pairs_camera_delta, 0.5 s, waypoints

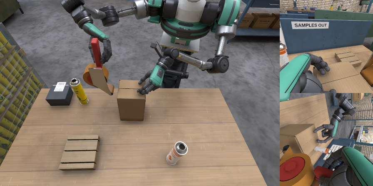R -170 -138 584, -12 98 17, 97 8 21, 16, tips 16 32 124, 20 64 125, 3 62 125, -13 60 122, -28 61 109. L 3 -32 706, -70 48 53, 1 -74 68, 44, tips 16 -18 124, 23 -77 126, 7 -76 125, -10 -40 66, -22 -39 59. Base. Camera 784, 3 -62 -78

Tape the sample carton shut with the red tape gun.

R: position x=+15 y=+22 z=+25 rotation rx=-1.9 ry=+5.6 rz=-3.3 grip=-15 thumb thumb_x=-3 thumb_y=+29 thumb_z=-13 index index_x=+0 index_y=-20 index_z=-8 middle middle_x=+1 middle_y=-7 middle_z=-3 ring ring_x=+0 ring_y=-3 ring_z=-1 little little_x=+0 little_y=+0 little_z=+0 | L: position x=+1 y=+7 z=+7 rotation rx=+0.9 ry=+0.5 rz=-0.6 grip=+7 thumb thumb_x=-5 thumb_y=+5 thumb_z=+0 index index_x=+0 index_y=+0 index_z=+0 middle middle_x=-3 middle_y=-4 middle_z=+2 ring ring_x=+0 ring_y=-1 ring_z=-1 little little_x=+0 little_y=+0 little_z=-1 | base forward=+0 left=+0 turn_left=+0.0
